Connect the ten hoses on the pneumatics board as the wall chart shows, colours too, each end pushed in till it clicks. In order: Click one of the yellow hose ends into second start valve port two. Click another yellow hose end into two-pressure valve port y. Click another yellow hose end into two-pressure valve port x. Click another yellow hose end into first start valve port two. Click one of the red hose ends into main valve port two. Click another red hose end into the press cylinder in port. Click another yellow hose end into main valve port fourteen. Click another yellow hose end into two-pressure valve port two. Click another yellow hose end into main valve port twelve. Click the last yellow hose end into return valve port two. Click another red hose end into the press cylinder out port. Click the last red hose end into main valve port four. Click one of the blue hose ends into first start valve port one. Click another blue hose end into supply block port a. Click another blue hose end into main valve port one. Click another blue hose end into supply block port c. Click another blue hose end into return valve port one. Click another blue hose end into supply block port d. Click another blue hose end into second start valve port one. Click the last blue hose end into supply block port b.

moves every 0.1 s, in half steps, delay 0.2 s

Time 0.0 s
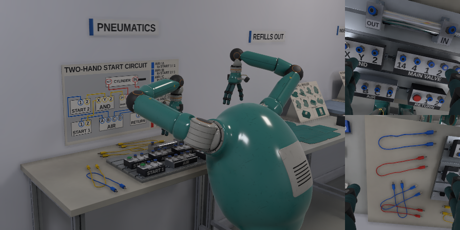C514 R586598732500600500434501425126t500425646i512574647m488574647e655561715 L508628689500600500567500574126t500575645i512426647m488426647e467582628

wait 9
L498500499t500499500i500501500m500501500
L485494493502494501500t500491500i500509500m500509500
L472490487503484503500t500488500i500512500m500512500
L463492482505470504500t500489500i500511500m500511500
L459498478507458504500t500492500i500511500m500511500
L453504475509448505500t500494500i500511500m500511500
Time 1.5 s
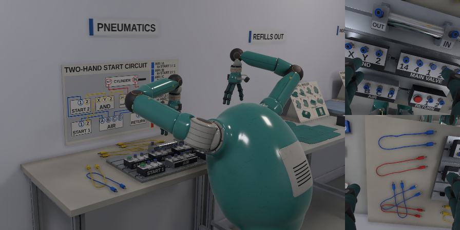C514 R586598732500600500434500425126t500425646i512574647m488574647e655561715 L505627688499600502563500578116t500567646i512434647m488434647e465581625

L448506474510442506500t500494500i500511500m500511500
L447508473512440505500t500494500i500511500m500511500
L445508472516436503500t500493500i500511496m500511496
L442510472516436503500t500492500i500511492m500511492
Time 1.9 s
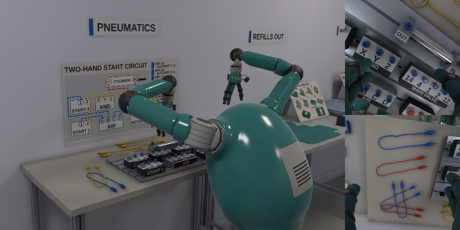C514 R586598732500600500434500425126t500425646i512574647m488574647e655561715 L495627683494600507531495595093t500558646i512448647m488448647e459581616

L444512470517436501500t500492499i500513485m500513485
L444512470517436499500t500491496i500511487m500511487
L444512470520438498500t500491493i500510492m500510492
L442514472520438498500t500491489i500510497m500510497e488500443
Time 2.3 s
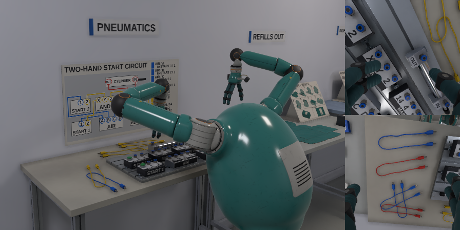C514 R586598732500600500434500425126t500425646i512574647m488574647e655561715 L483629677487598515484483597068t500549646i512464639m488464639e454581604

L444512473521438497500t500488487i500511499m500511499
L445512472522438495500t500490491i500505500m500505500
L445516472524438494500t500492495i500505500m500505500
L445514472524440494500t500494498
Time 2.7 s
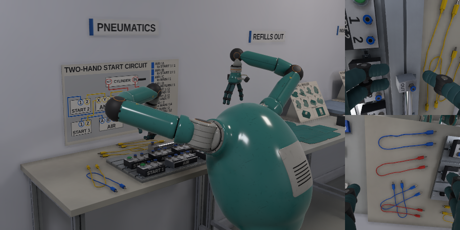C514 R586598732500600500434500425126t500425646i512574647m488574647e655561715 L470632671480596522441470575042t500535634i512476631m488476631e451582590

L445514472525440492500t500495500
L445516472526440491500t500493500
L445516472528440489500t500496500
L444516470530442489500t500493497i500505498m500505498
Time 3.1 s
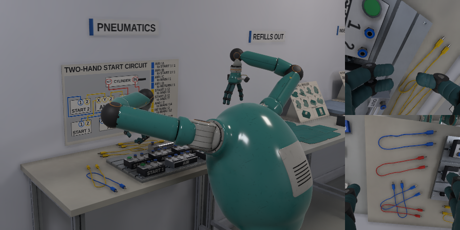C514 R586598732500600500434500425126t500425646i512574647m488574647e655561715 L458635666474592529414464536028t500526629i512481631m488481631e449585578

L444518473530444489500t500499500i500501500m500501500e507508446
L445518472530444486500t500496498i500504498m500504498e509506450
L445518472531442485500t500500502i500498501m500498501e510506448
L445518472533444486500t500500501
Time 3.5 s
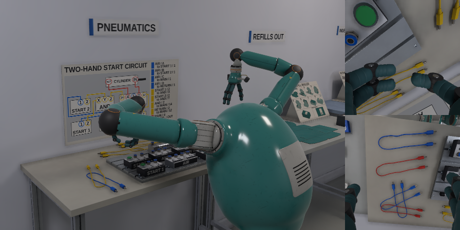C514 R586598732500600500434500425126t500425646i512574647m488574647e655561715 L446639660468588536405470488019t500520628i512484630m488484630e450588565

L445522472534446485500
L447520473536448483500
L450520476533450483500
L454520477530456483500
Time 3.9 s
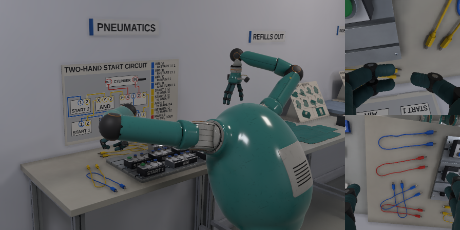C514 R586598732500600500434500425126t500425646i512574647m488574647e655561715 L434642654462582542417489445020t500520629i512482630m488482630e452590555

L459520478527464486500
L462524480518476491500
L467526483508488497500
L481518492
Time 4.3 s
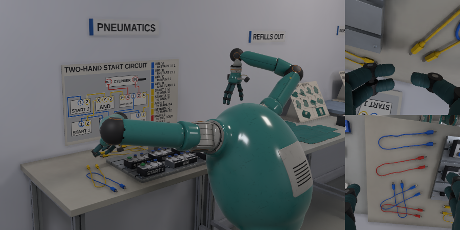C514 R586598732500600500434500425126t500425646i512574647m488574647e655561715 L423647649457577547440514422021t500520629i512482630m488482630e454591548

L493508496
L500500500500500500500
hold
L500504500
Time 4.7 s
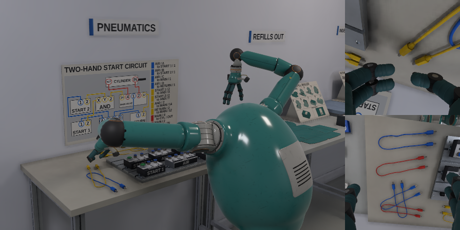C514 R586598732500600500434501425126t500425646i512574647m488574647e655561715 L418651647456576547444518419021t500520629i512482630m488482630e455592546

L497526500
L497546500500498500500
L498546499e495514506
L498532499e496506505
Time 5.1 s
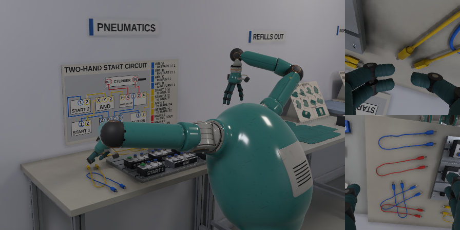C514 R586598732500600500434501425126t500425646i512574647m488574647e655561715 L418654647456576547444518419021t500520629i512482630m488482630e455593547

L500522500
L502516501
L500508500
hold
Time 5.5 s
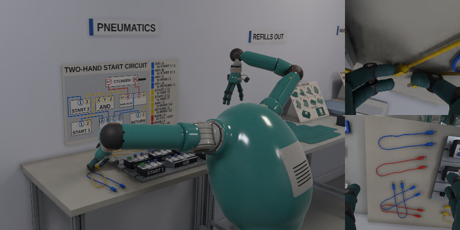C514 R586598732500600500434501425126t500425646i512574647m488574647e655561715 L418661647456576547445518418021t500520629i512482630m488482630e454596548

hold
Lt500494500i500505500m500505500
hold
L500504500501500498500i500505500m500505500
Lt500497500i500505500m500505500
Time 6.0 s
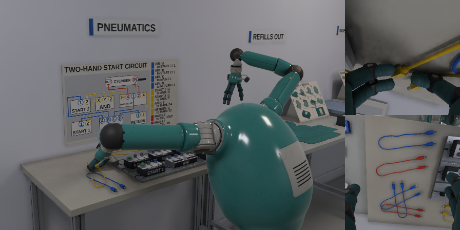C514 R586598732500600500434500425126t500425646i512574647m488574647e655561715 L418661647456576547445518418019t500519629i512482630m488483631e454596548

Lt500497500i500505500m500505500
Li500505500m500505500
Lt500501500i500500501m500505500
Lt500502500i500499500m500505500
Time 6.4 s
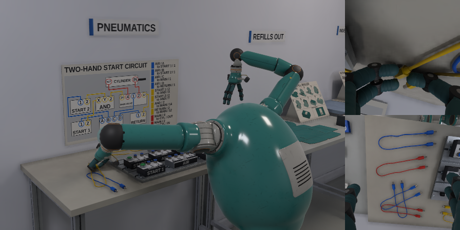C514 R586598732500600500434500425126t500425646i512574647m488574647e655561715 L418661647456576547445519419009t500514629i512487630m488489631e454596548

Lm500505500
Lm500505500
Lm500505500
Lt500492497i500505498m500504497
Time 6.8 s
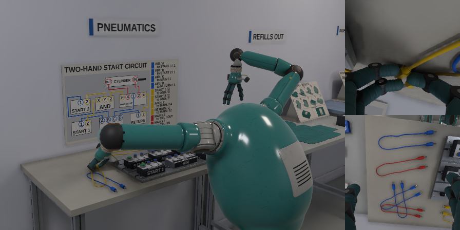C514 R586598732500600500434501425126t500425646i512574647m488574647e655561715 L418661647456576548445519419006t500514629i512487630m488495631e454596548

Lt500485491i500511494m500509493
Lt500480487i500516491m500512490
Li500517491
Lm500509494
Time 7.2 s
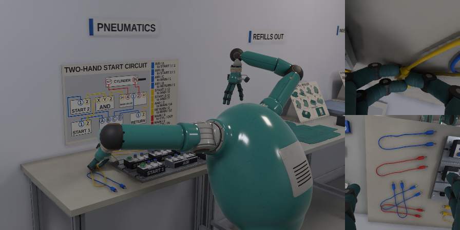C514 R586598732500600500434500425126t500425646i512574647m488574647e655561715 L418661647456576548445519419001t500512629i512487630m488500629e454596548

Lt500483488i500518491m500509494
hold
Li500519490m500509493
hold
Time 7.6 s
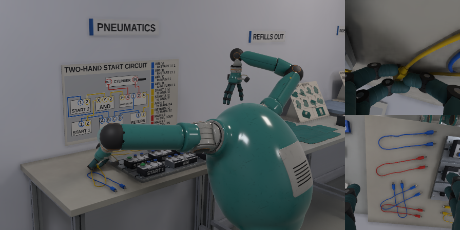C514 R586598732500600500434501425126t500425646i512574647m488574647e655561715 L418661647456576547445519419000t500509628i512487630m488503627e454596548

hold
L500498500
L500490500
L502478501m500509493
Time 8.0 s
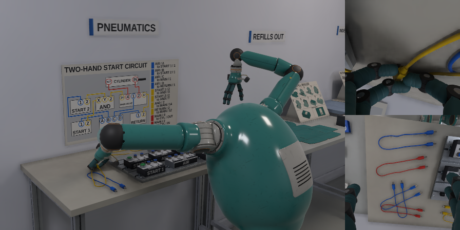C514 R586598732500600500434501425126t500425646i512574647m488574647e655561715 L418661647456576547445519419000t500509628i512487630m488504627e454596548

L502466501t500486490i500517492m500507495
L500454500t500489493i500514494m500504497
L503450500496502502500t500492496i500512496m500502499
L513454503484506510500t500492495
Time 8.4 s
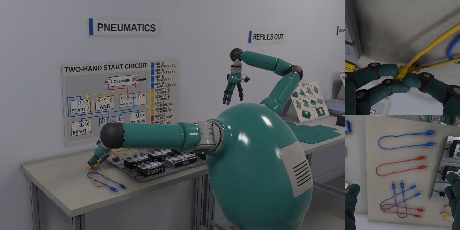C514 R586598732500600500434501425126t500425646i512574647m488574647e655561715 L418656647456576547445519419000t500509628i512487631m488504628e454594547

L525462505472512518500i500511495
L535470506462516520500t500491493i500511494m500503497
Re499500502 L537472506455518522500t500491494i500511495m500503498e483490554
L540476505451520521500t500490493i500512494m500504497e483490567
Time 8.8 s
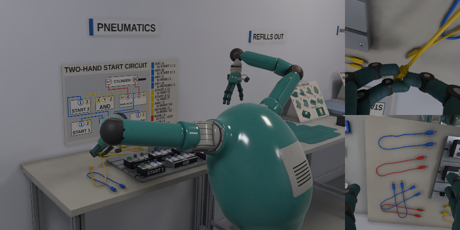C514 R586598732500600500434501425126t500425646i512574647m488574647e655561715 L422646647452578539439502421000t500510629i512487632m488503629e454592549

L544476506446522520500t500488492i500513493m500505496e479490574
L546478505445520516500t500486490i500515492m500507495
L544480506444520513500t500484488i500517490m500508493
L546482508444522510500t500483486i500518489m500510492
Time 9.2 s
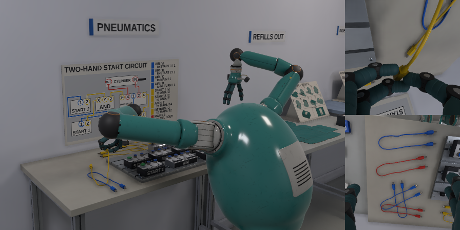C514 R586598732501600500434501425126t500425646i512574647m488574647e655561715 L431641648443580517431464438000t500510629i512487632m488503629e450590562

L547482506441522508500t500482486i500519489e499480591
Re499502502 L547482506441520505500e510456593
Re499500502 L549482507442518500500t500482486i500520488m500510492e521438592
L546482508443518499500e531434590
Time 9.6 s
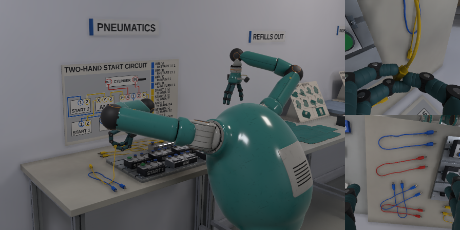C514 R586598732501600500434501425126t500425646i512574647m488574647e655561715 L441637648438578493427439470000t500509629i512487632m488504628e449587580

L547488506441518495500t500484487i500519489m500508493e540436589
L547488506441516492500t500487491i500516492m500506496e548438588
L547488506444514489500t500490494i500513494m500503498e553444582
L546490505446512486500t500491494i500512494m500502498e557456581
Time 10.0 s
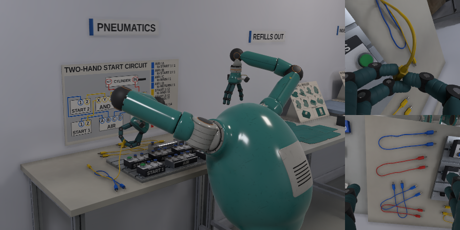C514 R586598732501600500434501425126t500425646i512574647m488574647e655561715 L451633649436570469424435509000t500509629i512487632m488504628e455573600

L543494505449512486500e555466571
L539496507455510485500e553474564
L533500504462506486500e550482556
L530508502477504491500e545484543
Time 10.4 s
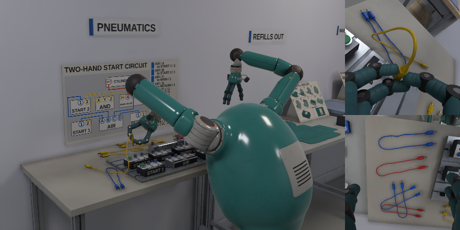C514 R586598732501600500434501425126t500425646i512574647m488574647e655561715 L460631649438559449422452540000t500509630i512487632m488503629e467563617

L526512501487502494500e532490530
L513508500e517494514
L504504501e505500504
hold
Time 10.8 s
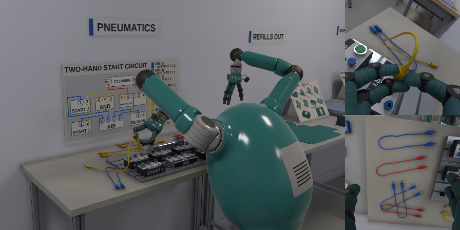C514 R586598732501600500434501425126t500425646i512574647m488574647e655561715 L466632649440554441420464548000t500509630i512487632m488503629e477560626

hold
L502504513497500503500e518498518
L506510526496500507500e536502538
L508514533496498507500e535512543
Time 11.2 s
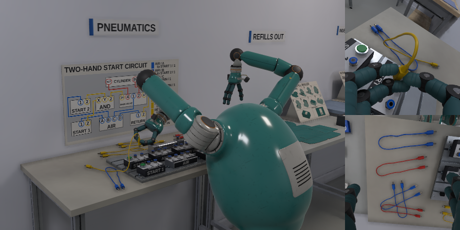C514 R586598732500600500434501425126t500425646i512574647m488574647e655561715 L467633650440554441420464548000t500509630i512487632m488503629e477560627

L508520531498498506500
L505524522
L502522513
L500518506
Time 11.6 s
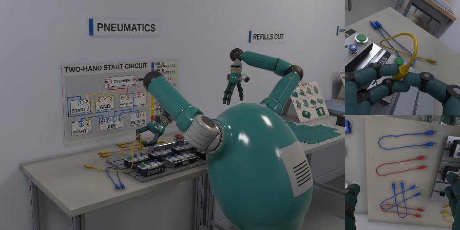C514 R586598732500600500434501425126t500425646i512574647m488574647e655561715 L468636656438549439421462549000t500509630i512487632m488503629e484562635

L500518500
L500516500
L500514500
L500512500
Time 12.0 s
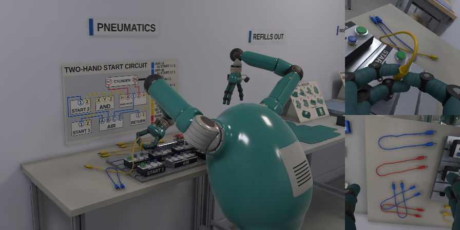C514 R586598732500600500434501425126t500425646i512574647m488574647e655561715 L468640657438549439422462549000t500509630i512487632m488503629e484566637

L500512500
L500512500
L500514500t500489492i500513493m500504496
Lt500487490i500515492m500506495
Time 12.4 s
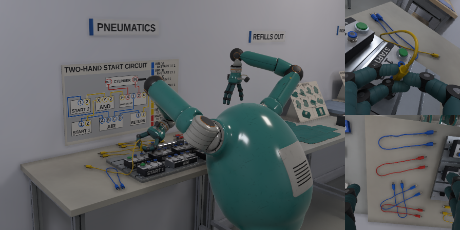C514 R586598732500600500434501425126t500425646i512574647m488574647e655561715 L469643657438549439422462549000t500509630i512487632m488503629e484567638

Lt500485489i500516491m500507494
Lt500484487i500518490m500509493
Lt500482486i500519489m500510492
Lt500481485i500520488
